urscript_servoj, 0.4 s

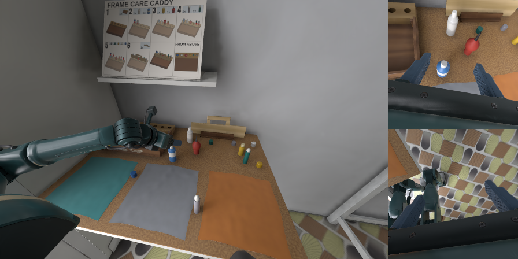R joints 97 96 -75 138 -73 105 -136, 255 -352 180, 0 1 -100, 0 -100 -1, 110. L joints 56 72 -57 132 -136 63 53, 488 254 145, 75 -13 -64, -18 -98 -1, 80. Torso joints 325. Base. Head 18 33. Camera 114 27 473, 80 26 -55, 31 -95 0
servoj([1.6993, 1.6784, -1.3061, 2.4078, -1.2743, 1.8370, -2.3718]) # right
rq_move(0) # right
servoj([0.9730, 1.2535, -0.9923, 2.2965, -2.3682, 1.1071, 0.9226]) # left
rq_move(71) # left
set_torso([0.325])
set_base([0.000, 0.000, 0.0000])
set_head([0.3139, 0.5775])

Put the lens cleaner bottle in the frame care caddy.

servoj([0.8593, 1.2520, -1.0346, 2.2235, -2.4971, 0.9743, 0.9398]) # left
rq_move(126) # left
